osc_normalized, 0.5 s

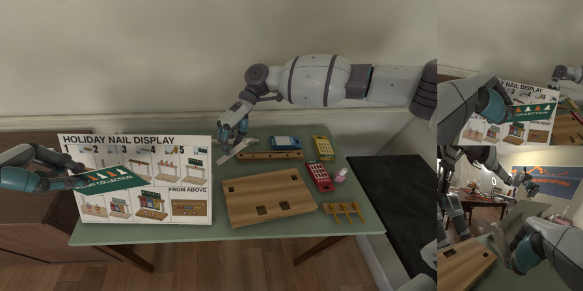R 568 -233 909, -37 20 -91, -14 95 27, 3, tips 21 42 153, 24 75 154, 9 56 79. L 511 165 1061, -14 -72 -68, -98 18 1, 0, tips 22 -51 153, 25 -69 154, 9 -56 79. Base. Camera 191 -30 1430, 60 -25 -76, -38 -92 0

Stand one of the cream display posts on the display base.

[-0.205, -0.005, 0.102, -0.245, 0.407, -0.320, 1.00, 0.000, 0.000, 0.000, 0.000, 0.000, 0.000, 0.000, 0.000, 0.000, 0.000, 0.000, 0.000, 0.000, 0.000, 0.000, 1.00, 0.000, 0.000, 0.000, 0.000, 0.000, 0.000, 0.000, 0.000, 0.000, 0.000, 0.000, 0.000]
